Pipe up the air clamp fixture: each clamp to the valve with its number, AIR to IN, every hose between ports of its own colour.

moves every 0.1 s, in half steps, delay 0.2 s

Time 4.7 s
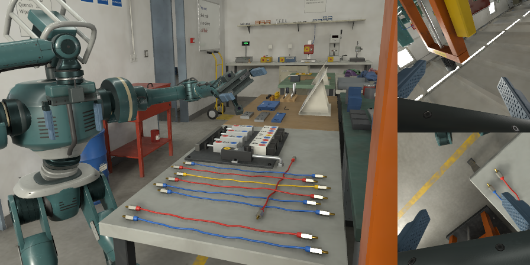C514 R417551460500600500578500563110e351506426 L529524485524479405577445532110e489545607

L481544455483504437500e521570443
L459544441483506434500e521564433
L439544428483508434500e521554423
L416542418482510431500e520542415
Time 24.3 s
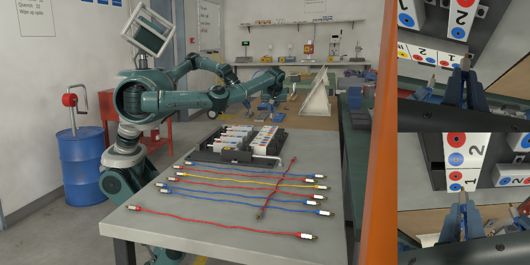C514 R581578640505583555400500509010e515549574 L558577665552583481535499594010e491522739

R499534484500502500500 L502536484
R499528494 L499528494
L497516500
R500504500
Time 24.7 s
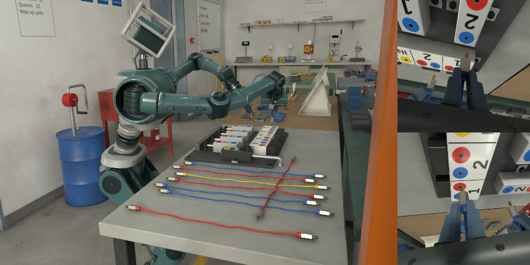C514 R581583636506583555401500511010e515554567 L559582661551584480537499593010e495522736

L500500500
R500500500
hold
hold
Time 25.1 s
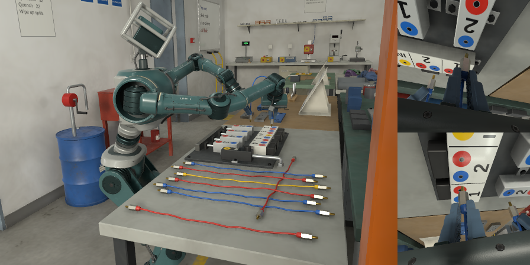C514 R581585635506583555401500511010e515555566 L558583661551583480537499593010e495523736

hold
R502498501
hold
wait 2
R498506496
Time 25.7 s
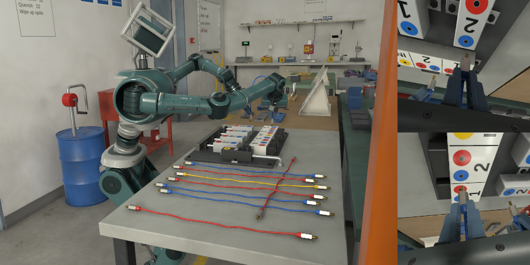C514 R581584636506583555401500511010e515554567 L558583661551583480537499593010e495523736

R496514495500500497500
R496520495499500494500
R496518495498500496500
R498512496
R498510499
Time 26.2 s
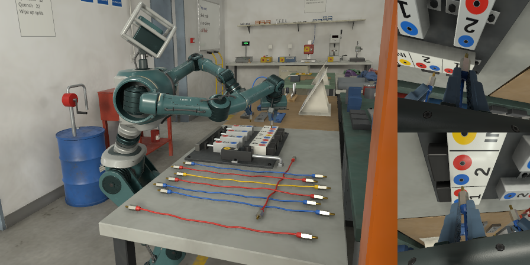C514 R581587635508583555401502511010e515557564 L558583661551583480537499593010e495523736

R500510500
R501510498
R500514500
R500520500
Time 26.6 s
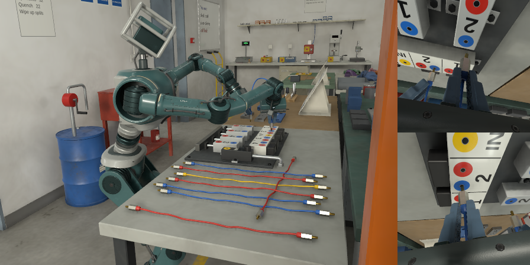C514 R580589634509583554401503511010e514559563 L558583661551583480537499593010e495523736

R500526500
R500534500
R500540500
R500546497
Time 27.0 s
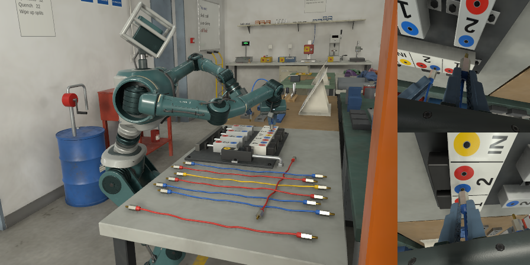C514 R580591634509583555401504511011e514560563 L558583661552583480537499593010e495523736

R501556496
R501562496
R501562496
R501548498
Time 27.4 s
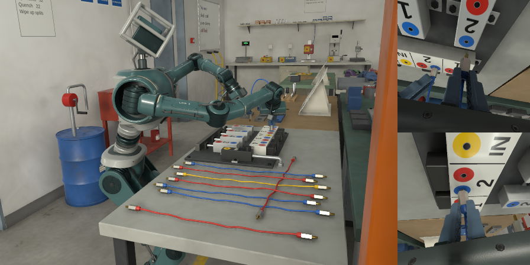C514 R580592635510581558401505511010e514562562 L558583661552583480537499593010e495523736

R501524498490502503500
R501502498
R501496498
hold
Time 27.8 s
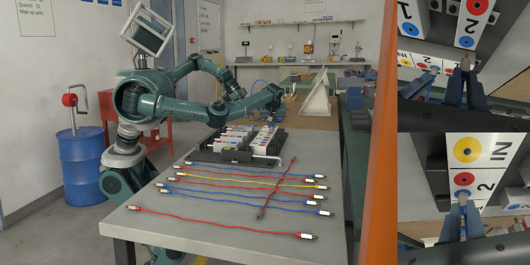C514 R580594635510581557401504511011e514562562 L558583661552583480537499593010e495523736

hold
hold
R501496498500500500517 L498508499
L494518498
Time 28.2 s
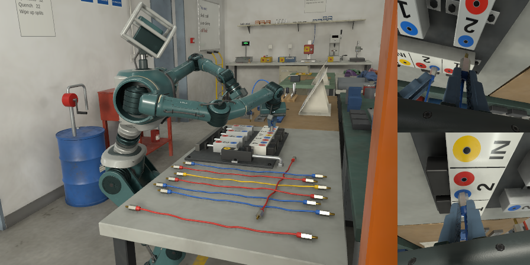C514 R580594635509583554401503511011e514561563 L558583661551583480537499593010e495523736

L491522496
L492520497
L497516498
L498512499
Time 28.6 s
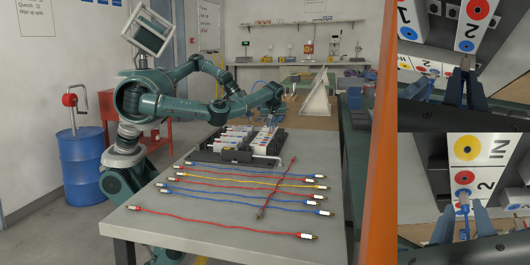C514 R580593634509583555401503511028e514560563 L557586660551583480537499593010e495524736

L500510500
R498498499 L500510500
R497484490 L500514500
R497464480 L500520500
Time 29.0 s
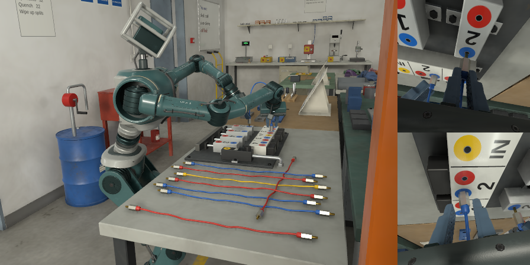C514 R580593634509583554401503511028e514561563 L557589660551583480537499593010e496525736

R496438469 L500524500e505502496
R494422462 L500530500
R496428466 L500534500
R499450479 L500542500
